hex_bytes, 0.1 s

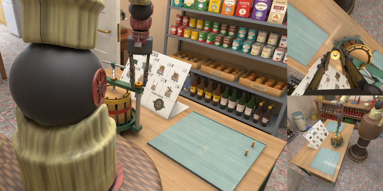R -1 404 851, 0 100 -1, -100 0 3, 31. Base. Camera 678, 2 48 88, 100 -4 0

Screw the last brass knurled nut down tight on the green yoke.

8038098007F27FAADDD55800800800
